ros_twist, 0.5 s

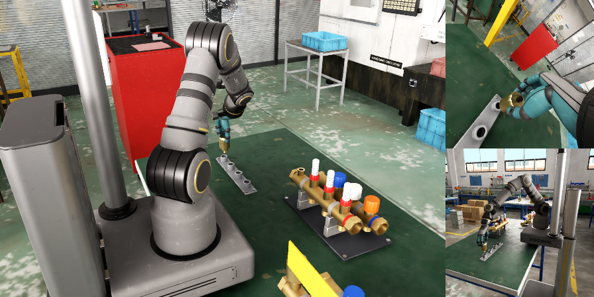R 320 426 96, 0 0 -100, 1 100 0, 27, tips 13 19 104, 20 58 105, 5 59 105. Base. Camera -75 -594 620, 32 83 -46, 93 -37 -4

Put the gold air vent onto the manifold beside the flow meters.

twist: {linear: {x: 0.097, y: -0.198, z: 0.103}, angular: {x: -0.01, y: 0.00, z: 0.80}}
gripper: {position: 0.013}
thumb: {thumb_x: 0.000, thumb_y: 0.000, thumb_z: 0.000}
index: {index_x: 0.000, index_y: 0.000, index_z: 0.000}
middle: {middle_x: 0.000, middle_y: 0.000, middle_z: 0.000}
cmd_vel: {linear: {x: 0.000, y: 0.000}, angular: {z: 0.000}}
